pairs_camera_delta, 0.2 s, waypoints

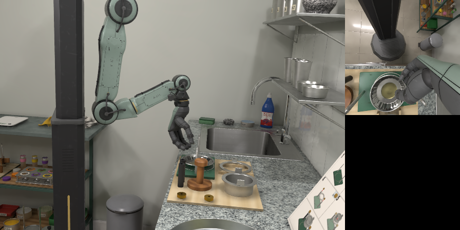R 63 122 1551, 48 83 -29, -57 55 62, 30, tips 20 32 149, 27 81 150, 6 81 150, -16 81 145. Base. Camera 1466, 5 -97 -22

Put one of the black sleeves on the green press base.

position x=+0 y=+0 z=+0 grip=-1 thumb thumb_x=+0 thumb_y=+0 thumb_z=+0 index index_x=+0 index_y=+0 index_z=+0 middle middle_x=+0 middle_y=+0 middle_z=+0 ring ring_x=+1 ring_y=+0 ring_z=+0 | base forward=+0 left=+0 turn_left=+0.0
